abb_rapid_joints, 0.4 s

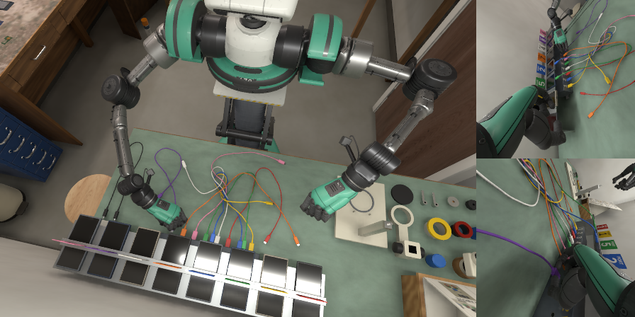R joints 55 48 -60 83 97 -47 -93, 584 -167 32, 52 7 -85, -12 99 1, 4, tips 17 33 106, 18 60 107, 6 45 62, -10 43 56, -22 42 50. L joints 93 84 -81 118 97 -53 -40, 483 281 230, 33 15 -93, -42 91 0, 14, tips 17 -26 106, 17 -68 108, 6 -44 75, -10 -40 66, -21 -39 60. Torso joints 264. Base. Camera 672 90 909, -41 -9 -91, -20 98 0
T_ROB_R: MoveAbsJ [54.5,47.5,-59.9,82.8,97.2,-46.7,-93.2], vmax, fine, tool0;
T_ROB_R: g_MoveTo 4.3;
T_ROB_R: Set_thumb [17.1,33.3,105.9];
T_ROB_R: Set_index [18.5,60.5,107.0];
T_ROB_R: Set_middle [6.5,44.8,62.5];
T_ROB_R: Set_ring [-10.0,43.1,55.5];
T_ROB_R: Set_little [-22.2,41.8,50.4];
T_ROB_L: MoveAbsJ [92.8,84.2,-81.0,117.9,96.9,-53.4,-39.7], vmax, fine, tool0;
T_ROB_L: g_MoveTo 14.4;
T_ROB_L: Set_thumb [17.3,-26.4,106.5];
T_ROB_L: Set_index [17.4,-67.9,107.7];
T_ROB_L: Set_middle [6.3,-43.6,74.5];
T_ROB_L: Set_ring [-9.7,-40.0,66.3];
T_ROB_L: Set_little [-21.3,-38.7,59.6];
Set_torso [264.3];
Set_base [0.0,0.0,0.0];

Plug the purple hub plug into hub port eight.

T_ROB_R: MoveAbsJ [55.0,47.1,-59.6,82.1,97.7,-47.5,-93.7], vmax, fine, tool0;
T_ROB_R: g_MoveTo 0.0;
T_ROB_R: Set_thumb [17.8,38.7,103.2];
T_ROB_R: Set_index [19.3,55.6,104.4];
T_ROB_R: Set_middle [6.5,44.9,62.4];
T_ROB_R: Set_ring [-10.2,42.5,56.2];
T_ROB_R: Set_little [-21.9,41.8,50.3];
T_ROB_L: g_MoveTo 15.0;
T_ROB_L: Set_thumb [16.7,-25.8,106.0];
T_ROB_L: Set_index [17.5,-68.0,107.4];
T_ROB_L: Set_middle [6.4,-43.7,73.8];
T_ROB_L: Set_ring [-9.9,-40.2,65.6];
T_ROB_L: Set_little [-21.6,-39.5,58.9];
Set_base [0.1,0.1,0.0];
